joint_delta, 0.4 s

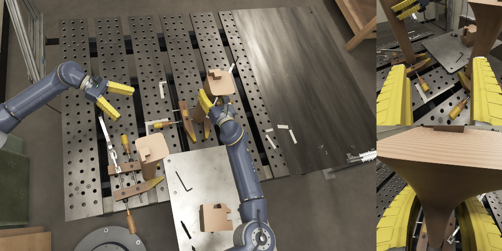R joints 82 33 -89 65 -55 14 -45, 910 -154 330, 74 62 -24, 63 -77 -6, 61. L joints 67 37 -60 70 -68 78 -91, 714 131 302, 2 -95 -30, -100 -5 7, 105. Camera 343 -154 1198, 41 3 -91, 37 -92 14

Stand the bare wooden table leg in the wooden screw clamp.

R498498493498497497501478 L500501500501500499501499
